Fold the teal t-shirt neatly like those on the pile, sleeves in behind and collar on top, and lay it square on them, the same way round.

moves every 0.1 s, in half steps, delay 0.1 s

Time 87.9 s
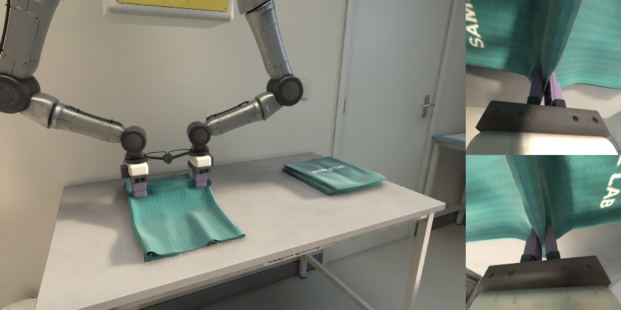C516 R471598490499600500459500591010e543518508 L425598470500600500541500409009e355515451

R493468517 L492468516
R495468518 L491468518e483488518
R492468519 L491466520
R490466522 L491466520
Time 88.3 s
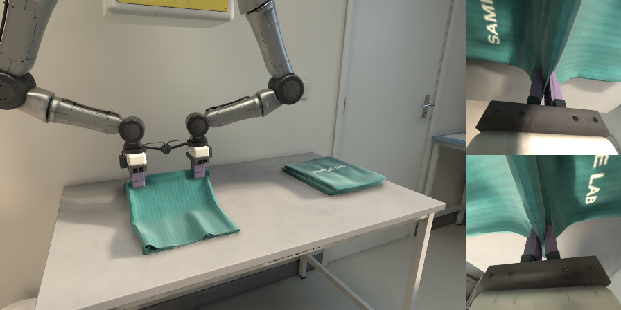C516 R469591494499600500459500591010e544517511 L423591473500600500541500409009e351513453

R491464520 L491464520
R493464522 L490464522
R492464523 L489464524
R489464524 L490464522
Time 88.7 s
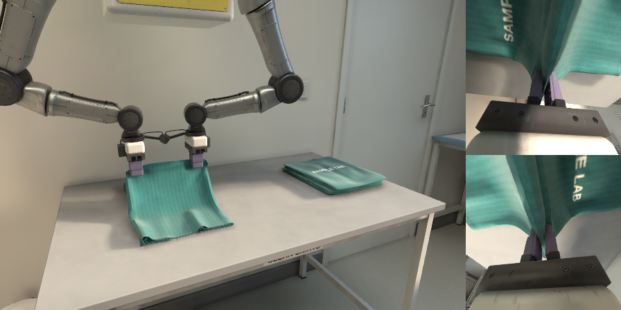C516 R467583499499600500459499591010e545516514 L421583478500600500541500409009e347510455

R489464524 L490462522
R490462522 L490462525
R490462522 L489462524
R490462525 L489462524
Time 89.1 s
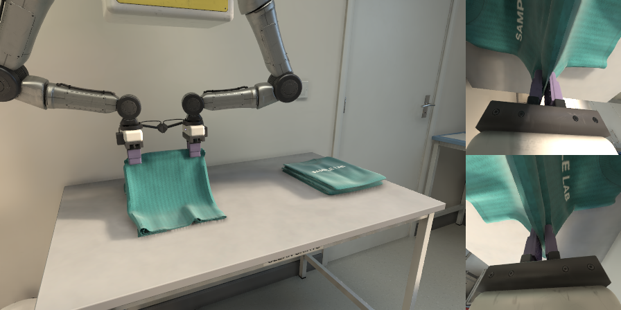C516 R465575504499600500459499591010e544515518 L419575483500600500541500409009e344507458

R489462527 L489462524
R490462525 L490462525
R489462524 L489464524
R489462524 L489464524
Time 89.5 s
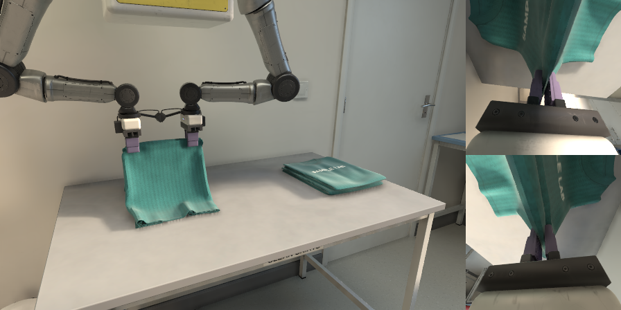C516 R462566509499600500459499591010e543515521 L416566488500600500541500409009e341504461

R489462524 L489462524
R490464525 L490462525
R490464525498502499500 L490464525e489482524
R489466524 L489466524
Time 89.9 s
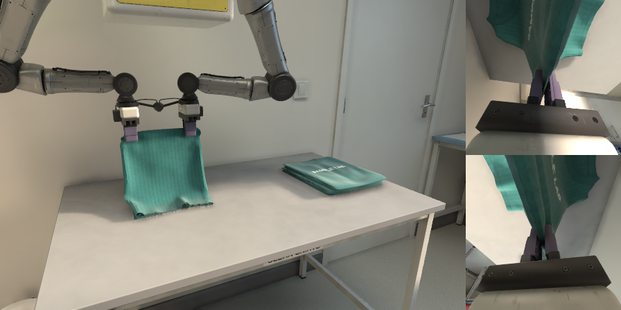C516 R460558514499600500459500591010e542514525 L414558494500600500541500409009e339502464

R490466522 L489466524
R490466522 L490466522
R490466522 L491468520
R490468522 L491468520
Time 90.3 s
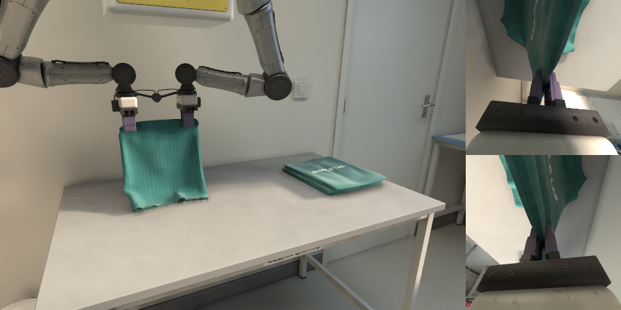C516 R458551519500600500459500591010e539514529 L412551498500600500541500409009e336498468

R491470520 L490470522
R491470520 L491470520
R492472519 L492472519
R492474519 L492474519
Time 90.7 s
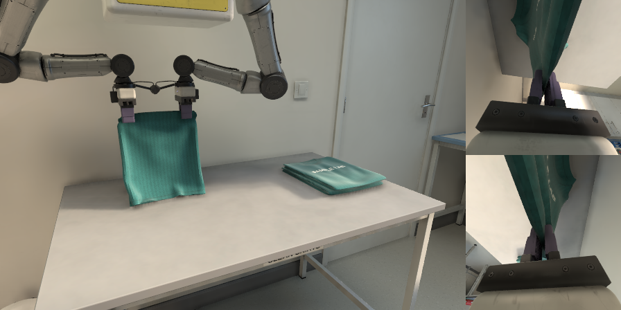C516 R456544523500600500459500591010e536513533 L410544503500600500541500409009e335495471

R493476517e487494523 L492474519
R493476517e488490528 L492476516
R493476517e490488529 L493478514
R496478514e490486529 L494478513
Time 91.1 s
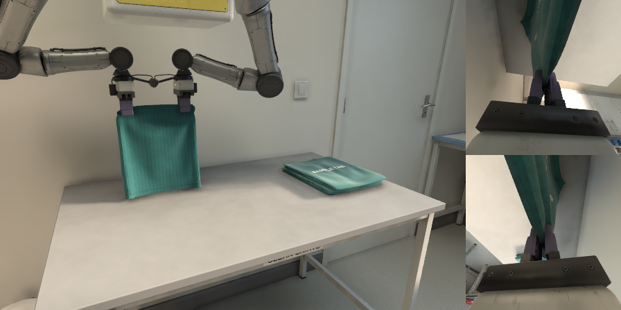C516 R454539527500600500459500591010e534512537 L408539506500600500541500409009e333493474

R494480513e491486528 L494480516
R494482513e489486527 L494482513
R495484511e492486523 L495484511
R498490506e496492514 L496490507
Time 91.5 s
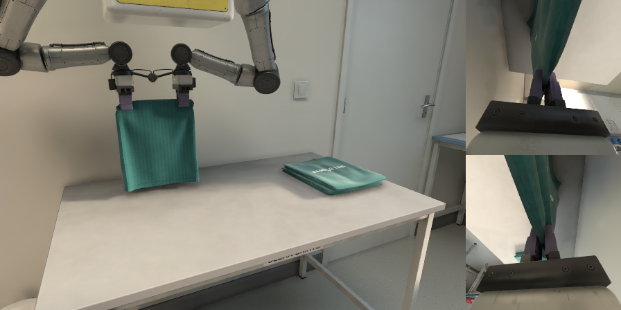C516 R453535530500600500459500591010e531509543 L407535509500600500541500409009e332490476

hold
R500500500
hold
hold
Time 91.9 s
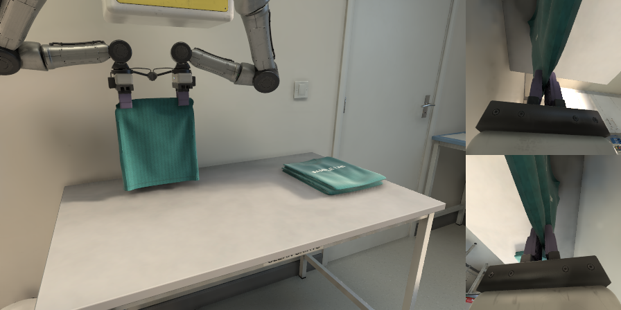C516 R453534531500600500459500591010e531508545 L407534510500600500541500409009e332490476

hold
hold
hold
hold
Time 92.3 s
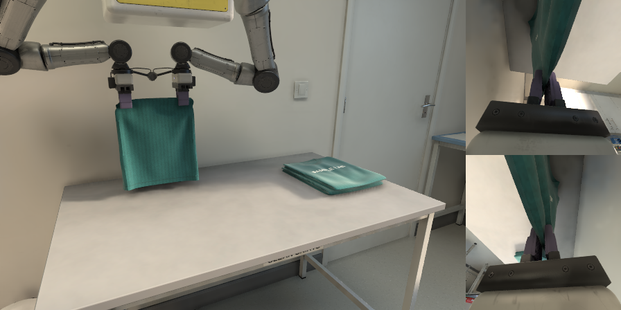C516 R453534531500600500459500591010e531508545 L407534510500600500541500409009e332490476

hold
hold
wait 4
L500498500
R500492500e500490500 L500490500e501490503
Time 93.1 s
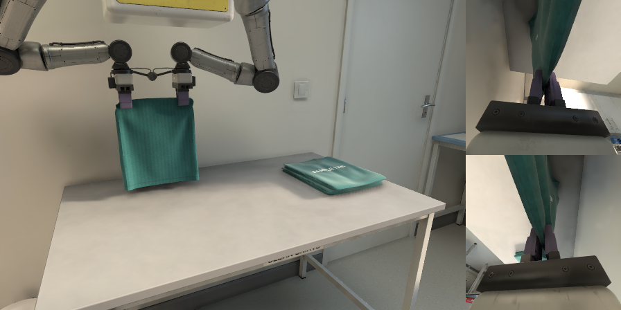C516 R453534531500600500459500591010e531508545 L407534510500600500541500409009e332490476

R500478500e500476500 L500476500e501476503
R500462500e499462502 L500462500e501462503
R500450500e498458503 L500452500e501456503
R502448501e496458502 L500448500e499456504
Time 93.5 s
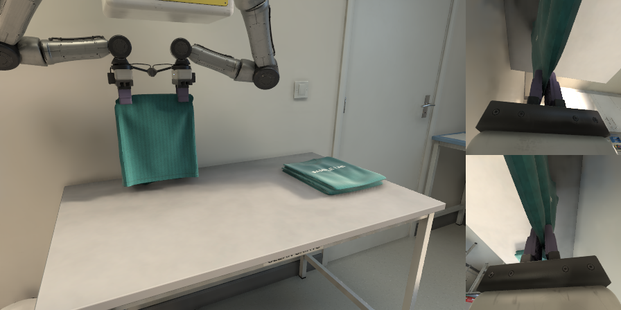C516 R453529530500600500459500591010e531503545 L407529510500600500541500409009e332485477

R500454500e497460501 L500454500e501458503
R500458500e499460502 L500458500e500460500
R500462500e500460500 L500462500e500460500
R502462501e501460498 L500462500e500460500
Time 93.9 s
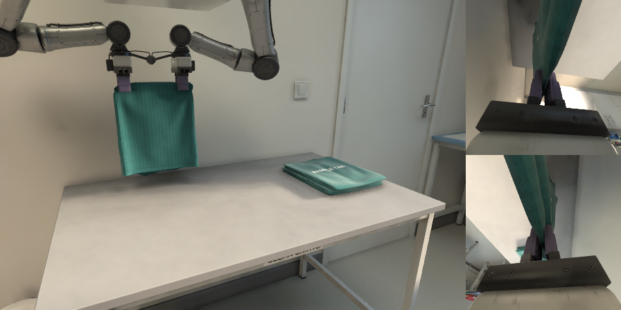C516 R453519530500600500459500591010e530494546 L407519510500600500541500409009e332476477

R500462500e501460498 L500462500e500460500
R500464500e501460498 L500464500e501462498
R500474500e502462497 L500474500e502466497
hold
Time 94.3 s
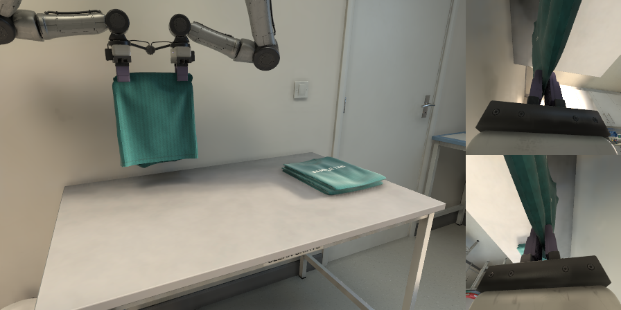C516 R453511531500600500459500591010e530486545 L407511510500600500541500409009e332467477

hold
hold
R500496500
hold
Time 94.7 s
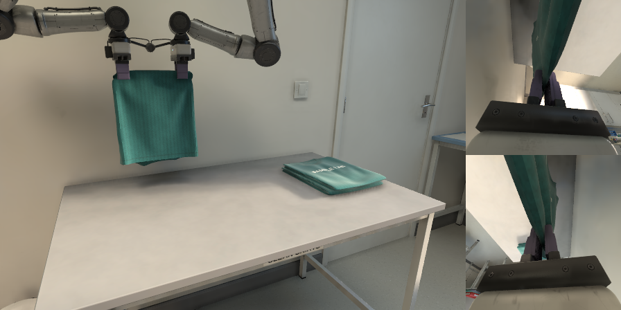C516 R453510530500600500459500591010e531483545 L407510510500600500541500409009e332465477

hold
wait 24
B500498500
B500494500
B500487500
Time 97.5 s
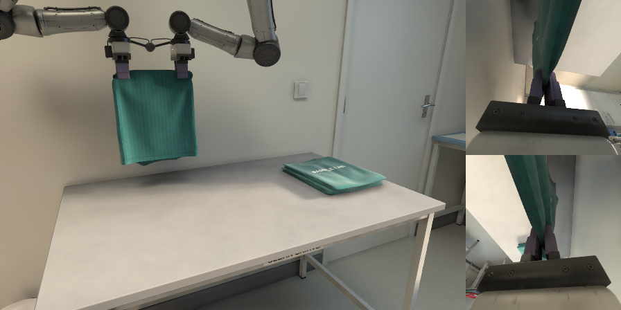C516 R453509531500600500459500591010e531483545 L407510510500600500541500409009e332465477

B500480500
B500472500
B499466500
B499460500
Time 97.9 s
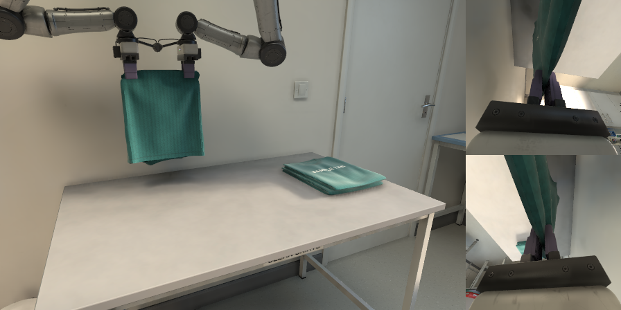C516 R460509534500600500459500591010e538483549 L414510513500600500541500409009e339465480

B500454500
B500448500
B499444500
B499440500
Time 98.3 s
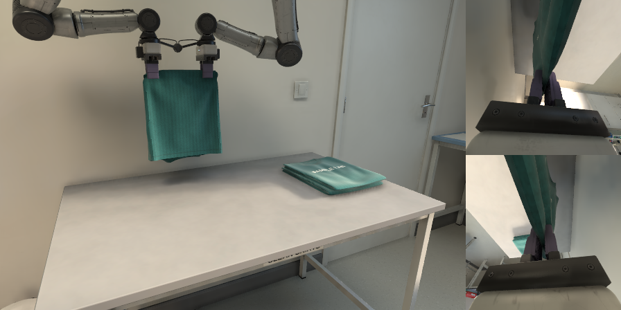C516 R478509542500600500459500591010e556483556 L432510521500600500541500409009e357465488

B500436500
B500432500
B499430499
B499429499
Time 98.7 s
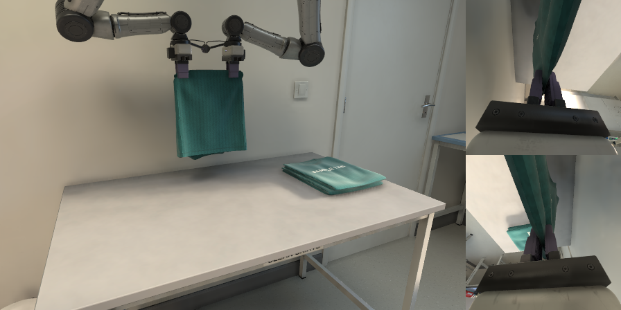C516 R503509553500600500459500591010e581483568 L457510533500600500541500409009e382465499

R500500500 B500428500
B500427500
B499427500
B499428500
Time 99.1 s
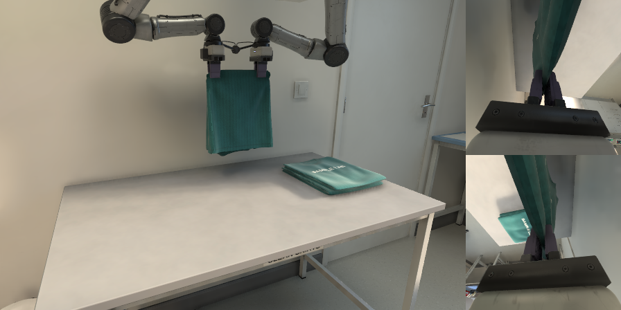C516 R531509566500600500460500591010e609483580 L485510545500600500541500409009e410465512

B499430500
B499432500
B500435500
B500439500
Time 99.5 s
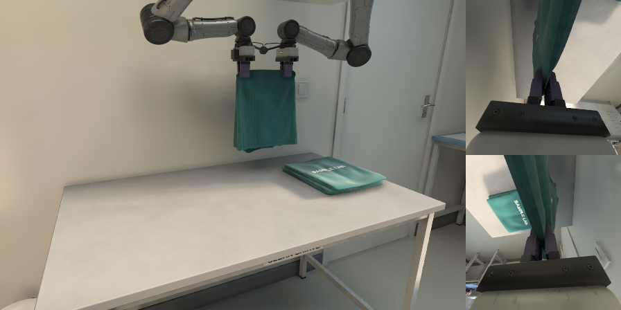C516 R559510578500600500460500591010e637483593 L513510558500600500541500409009e438465525

B499442500
B499447500
B500453500
B500458500
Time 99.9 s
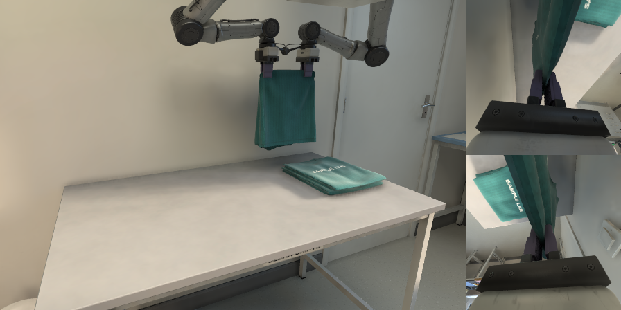C516 R582510588500600500460500591010e660483603 L537510568500600500541500409009e461465535

B500464500
B500471500
B500478500
B500484500
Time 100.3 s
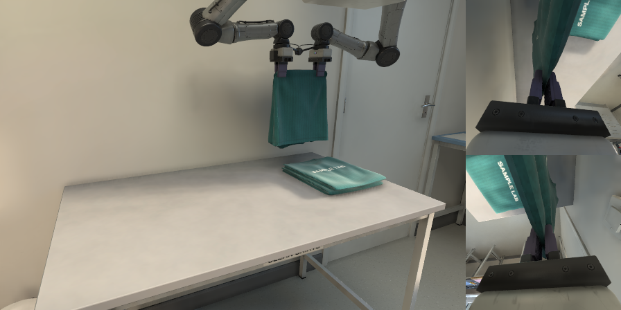C516 R597509595500600500460500591010e675483610 L551510575500600500541500409009e476465542

B500491500
hold
hold
hold
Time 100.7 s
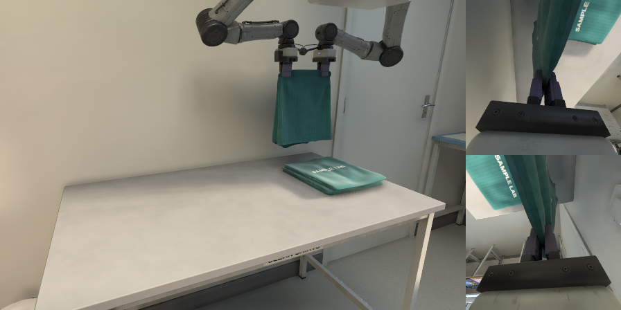C516 R601509597500600500460500591010e679483611 L555510576500600500541500409009e480465544

hold
hold
hold
hold
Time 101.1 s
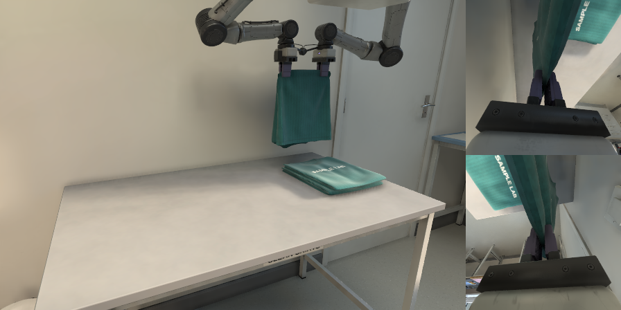C516 R600510597500600500460500591010e678483611 L555510576500600500541500409009e480465543

hold
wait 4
R500500500 L500500500
R500508500e500508500 L500508500e500508500
R500524500e500524500 L500524500e500524500
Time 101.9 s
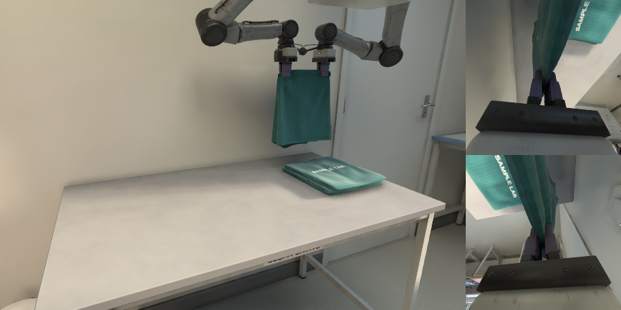C516 R600510597500600500460500591010e679483611 L555510576500600500541500409009e480465543

R500538500e500538500 L500538500e500538500
R500542500e500542500 L500542500e500542500
R500536500e499540502 L500536500e499538502
R500522500e499526502 L500522500e499526502
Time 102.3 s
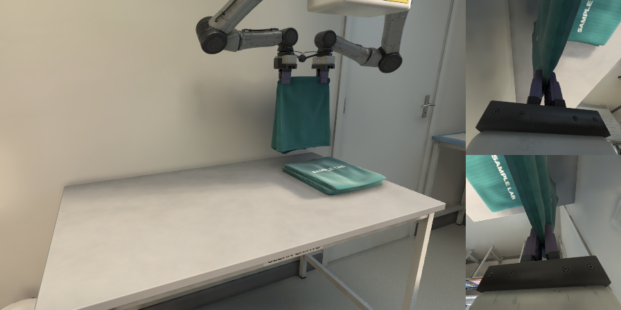C516 R600518597500600500460500591010e679490611 L555518576500600500541500409009e480472543

hold
hold
hold
hold
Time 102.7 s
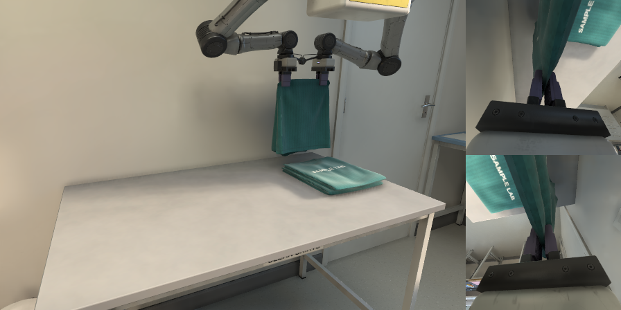C516 R600519597500600500459500591010e678493612 L555520576500600500541500409009e480475544

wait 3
R502504508500498500500 L501504506
R503508517e507484519 L503508514500498500500
R504510522501498498500e508478524 L503510517
R504512519e507480522 L504510515500498500500
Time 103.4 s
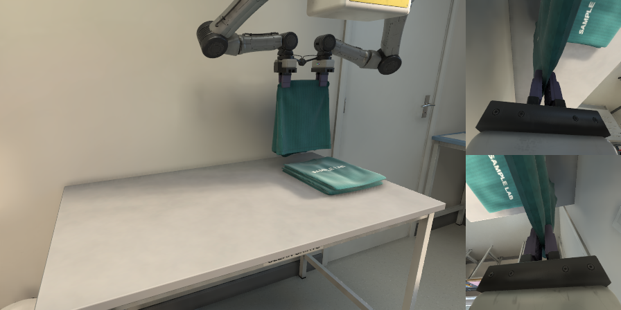C516 R601521599500600500459500591010e679492613 L555521578500600500542500409009e480475544

R504512515500496500500 L505512511500498500500
R505512513 L508512510500496500500
R507512512500498500500 L507512507
R507514507500498500500 L509514504500498500500
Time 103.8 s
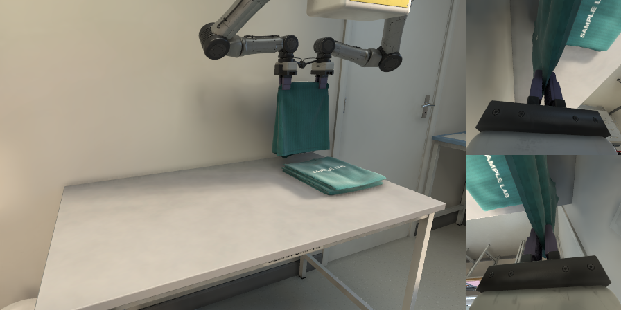C516 R602523603500600500457500590010e681489616 L556523581500600500544500410009e482477546

R508516506 L511516502500498500500
R509516504500498500500 L512516501500498500500
R506516502 L506514499
R505516496 L503516495
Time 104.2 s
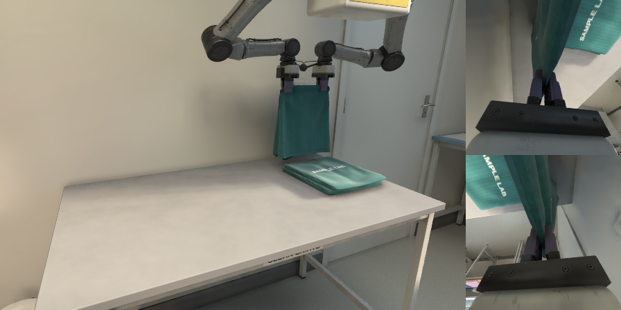C516 R603527604500600500455500589010e684488616 L559527581500600500545500410009e484479546

R507516486 L506518484
R512518475 L512520475
R517518468 L517518468
R517516463 L517514463
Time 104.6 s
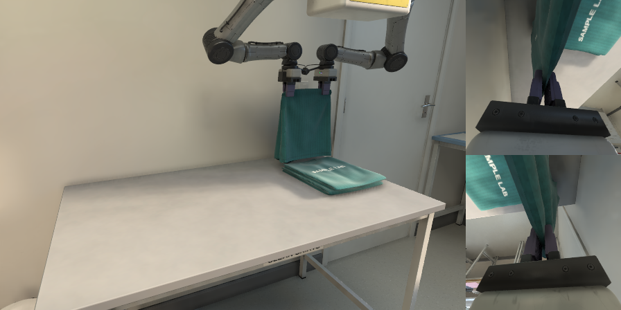C516 R605531600500600500455500589010e685489614 L560531577500600500545500411009e486481544

R517512463 L517512463
R517512463502500501500 L517510463502500501500
R519510465 L518510462503500502500
R520510463503500502500 L517510463503498502500
